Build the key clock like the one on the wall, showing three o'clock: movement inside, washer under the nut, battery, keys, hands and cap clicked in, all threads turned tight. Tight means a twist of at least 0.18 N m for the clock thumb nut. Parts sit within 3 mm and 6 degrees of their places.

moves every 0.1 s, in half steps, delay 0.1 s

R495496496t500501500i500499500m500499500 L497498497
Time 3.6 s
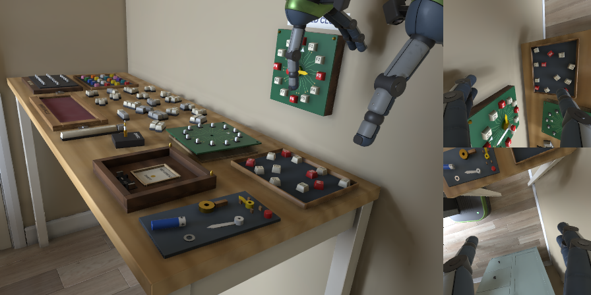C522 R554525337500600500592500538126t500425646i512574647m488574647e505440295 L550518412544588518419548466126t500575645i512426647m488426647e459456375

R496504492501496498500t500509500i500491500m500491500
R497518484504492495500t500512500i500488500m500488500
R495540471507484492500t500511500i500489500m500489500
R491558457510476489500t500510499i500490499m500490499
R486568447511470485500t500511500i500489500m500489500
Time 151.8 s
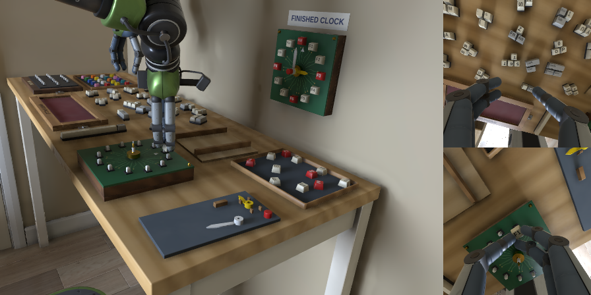C522 R477559407503600496510496401001t500489645i512514648m488502644e408471349 L434543512501600500577499436051t500534645i512466646m488467647e373480451

R501514503i500484493
R500516500t500510496m500498499
R500514500
R498514499
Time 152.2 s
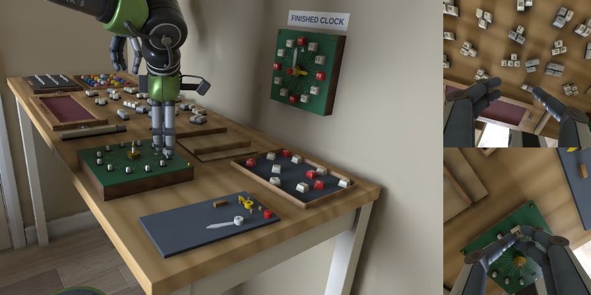C522 R477562407503600493508493401000t500490645i512514648m488500644e411472349 L434543512501600500577499436051t500534645i512466646m488467647e373480451

R498514499
R499514497
R501512498
R501512498
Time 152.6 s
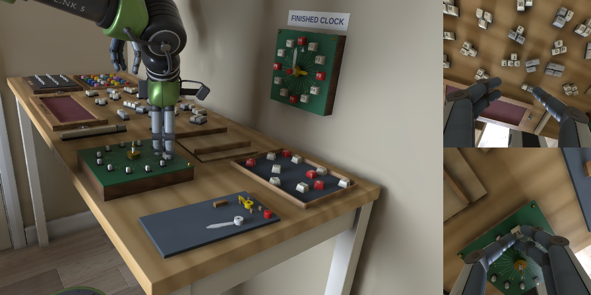C522 R477564407503600493508493401000t500490645i512514647m488500644e411472349 L434543512501600500577499436051t500534645i512466646m488467647e373480451

hold
hold
hold
R501496498t500505498i500492497m500499499
R503484499499498502500t500499500i500499500m500499500
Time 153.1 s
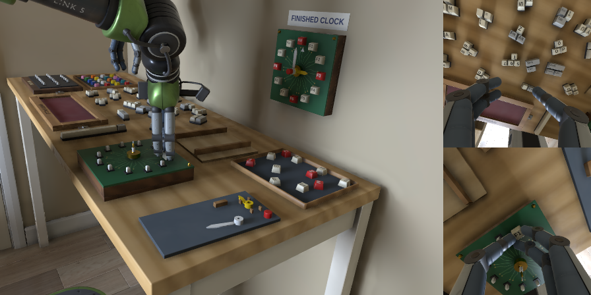C522 R477564407503600493508493401000t500490645i512514647m488500643e411473349 L434543512501600500577499436051t500534645i512466646m488467647e373480451

R518474502501486503500t500498500i500501500m500502500
R542468507502470501500t500498500i500503500m500503501
R577472517504446501500t500497500i500504500m500505500
R606482524503424503500t500491501i500509500m500515502
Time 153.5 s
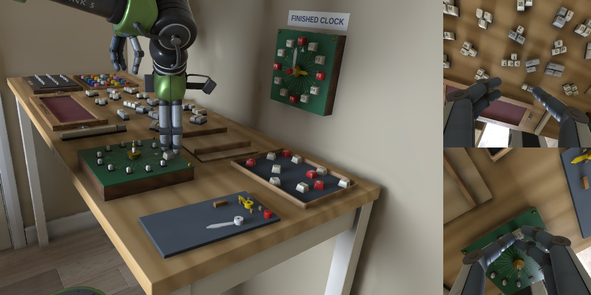C522 R481560408503600494519494402004t500488645i512516647m488502644e412473352 L434542512501600500577499436051t500534645i512466646m488467647e373480451

R629492530503408505500t500489500m500518502
R639500533503400505500i500505499m500516502
R637512533502402507500t500495500m500510501
R627522529502408507500m500505501
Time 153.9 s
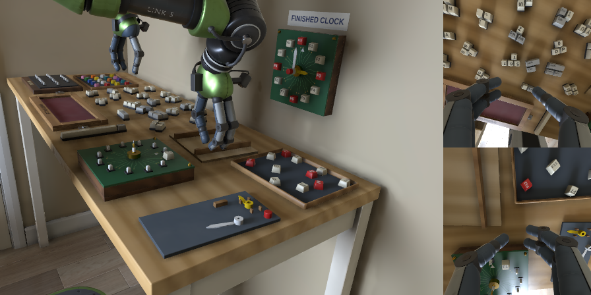C522 R503560413503600498566496425027t500477645i512523647m488519646e432480366 L434543512501600500577499436051t500534645i512466646m488467647e373480451

R600530522500426506500
R573530516501446504500
R537522508499468502500m500501500
R516510503
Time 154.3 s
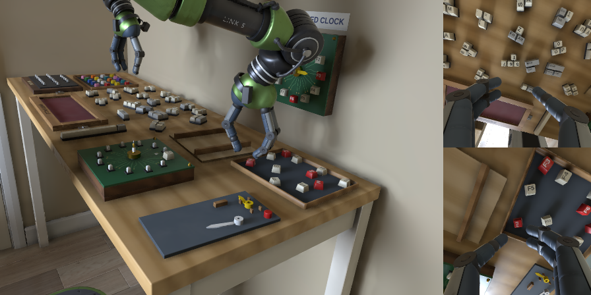C522 R520565417500600499591500459030t500476645i512523646m488522646e459479377 L435543512501600500577499436051t500534645i512466646m488467647e373480451

hold
hold
hold
R497514501502498501500t500504500i500496500m500496500
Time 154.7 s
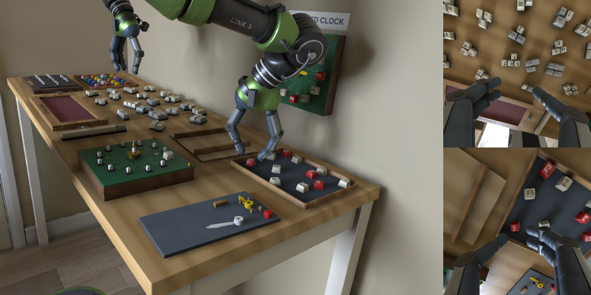C522 R521565417500600499593500463030t500476645i512523646m488523646e463478379 L434543512501600500577499436051t500534645i512466646m488467647e373480451

R496530501t500505500i500495500m500495500
R496534501
R496528499501498498500t500503499
R498516499t500501500
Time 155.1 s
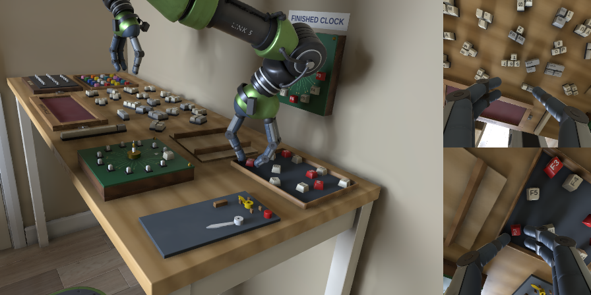C522 R521570417500600500593500463021t500481645i512519646m488518646e465477380 L435543512501600500577499436051t500534645i512466646m488467647e373480451

R498506499
hold
hold
hold
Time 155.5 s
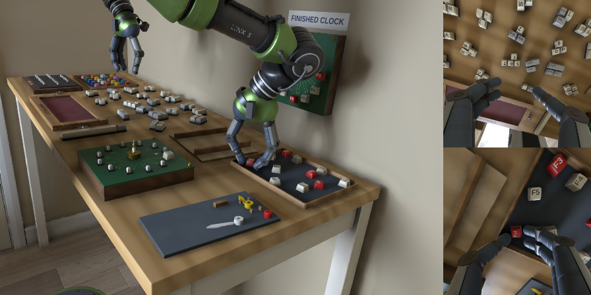C522 R520571417500600500593500464019t500482645i512518646m488518646e466477380 L434543512501600500577499436051t500534645i512466646m488467647e373480451

Rt500503500i500496500m500496500
Rt500504500
Ri500495500m500495500
Rt500505500i500495500m500495500
Rt500505500i500495500m500495500
Rt500505500i500495500m500495500
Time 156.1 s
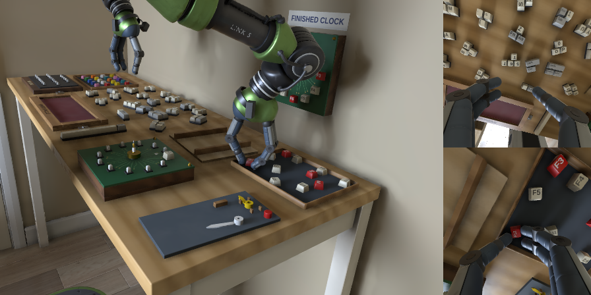C522 R520571417500600500593500464013t500484646i512514647m488513646e466477380 L434543512501600500577499436051t500534645i512466646m488467647e373480451

Rt500501500i500501500m500495500
Rm500495500
Rt500502499i500498499m500498500
Rt500506498i500495499m500499499
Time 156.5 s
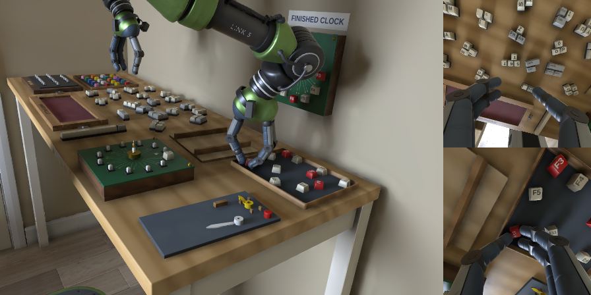C522 R520571418500600500593500464009t500484646i512513647m488507647e466477380 L434543512501600500577499436051t500534645i512466646m488467647e373480451

Rt500509497i500492498m500497498
Rt500511496i500492497m500496497
hold
R499496497i500492497m500498499
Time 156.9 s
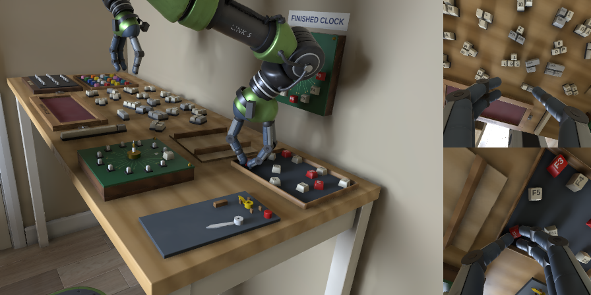C522 R520571417500600500593500464004t500486645i512511647m488504645e466477380 L434543512501600500577499436051t500534645i512466646m488467647e373480451

R498490499500498500500
R492478497501488496500t500507498i500491497
R485466499505472491500
R472460497508444484500
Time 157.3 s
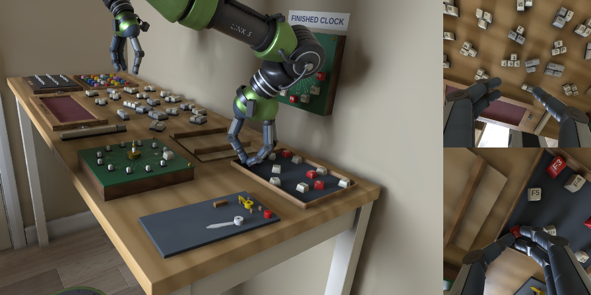C522 R520570417501600500594499466002t500488645i512513647m488502644e465477380 L435543512501600500577499436051t500534645i512466646m488467647e373480451

R461460498507418479500
R451464496502400480500i500489496
R448468498497390482500
R448478498494386485500
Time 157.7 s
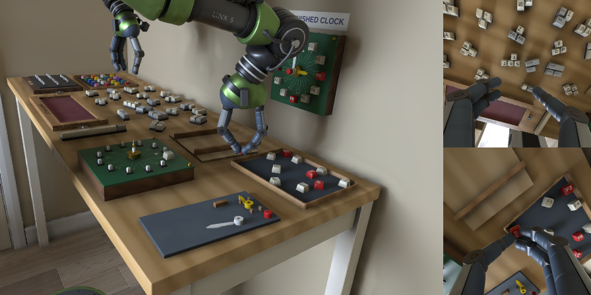C522 R515563417510599506599489506002t500488645i512513647m488502644e454480376 L434543512501600500577499436051t500534645i512466646m488467647e373480451

R450486498491386489500
R451494496490386492500
R451496496487386494500
R451498496487386496500
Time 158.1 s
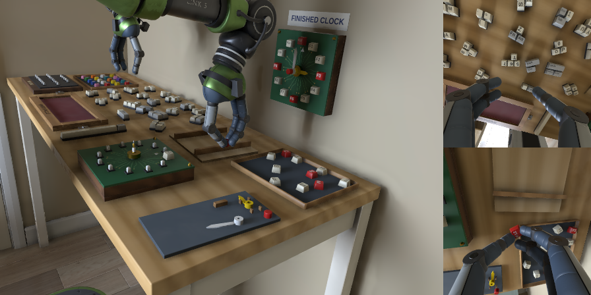C522 R508560417513599510578484561002t500488645i512513647m488502644e446480373 L435543512501600500577499436051t500534645i512466646m488467647e373480451

R450498498485384499500
R450498498485384506500
R452498499484384511500
R450500498484386510500
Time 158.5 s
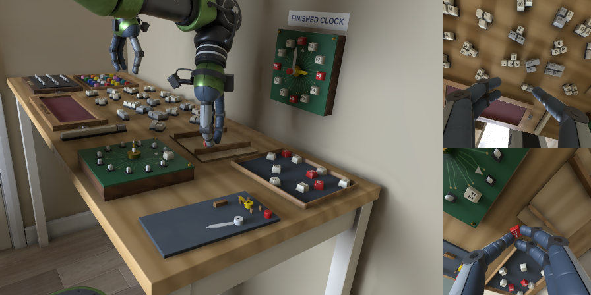C522 R498560417506599509512491599002t500488645i512513647m488502644e441480368 L434543512501600500577499436051t500534645i512466646m488467647e373480451

R452500499489386507500
R448500498494386504500
R449496496499384504500
R449494496499384502500
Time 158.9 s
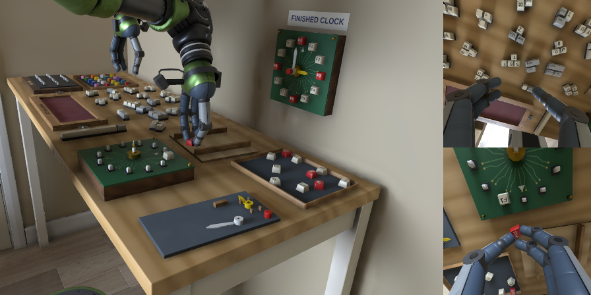C522 R490560417498600502447497585002t500488645i512513647m488502644e437480361 L435543512501600500577499436051t500534645i512466646m488467647e373480451

R451494496499386502500
R453494497500388500500t500505498i500488495
R454494498501396503500
R463498498502416501500
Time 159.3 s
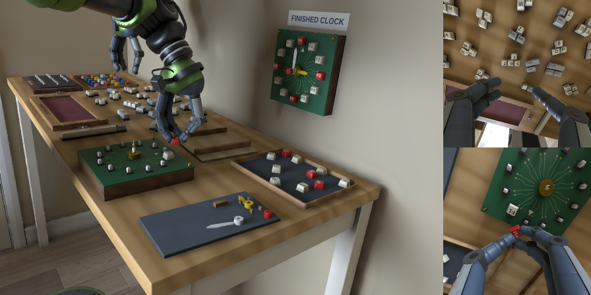C522 R482559417496600499409497540002t500488645i512513647m488502644e433477348 L434543512501600500577499436051t500534645i512466646m488467647e373480451

R473504498502440501500
R485506499500468500500
R494502500500486500500
hold
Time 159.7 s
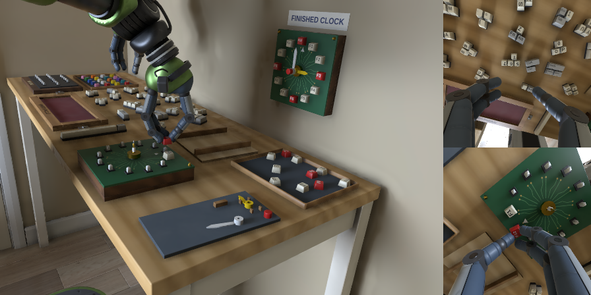C522 R476559416496600497400496491003t500488645i512512647m488502644e431475341 L434543512501600500577499436051t500534645i512466646m488467647e373480451

hold
hold
R497502497504488501500t500508497i500486494m500498499
R495504496506478502500t500509497m500497499
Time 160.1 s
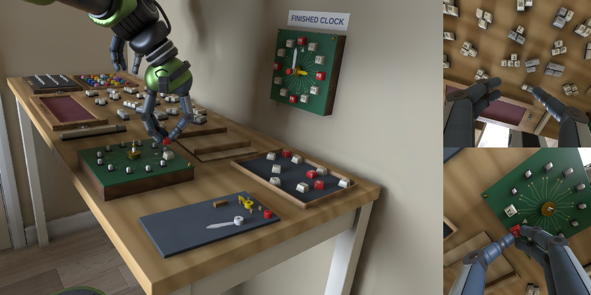C522 R476559417496600497401496490003t500488645i512512647m488502644e431475341 L434543512501600500577499436051t500534645i512466646m488467647e373480451

R495506496506478502500t500510496i500485493m500497499
R498506499
R498510499
R498512499
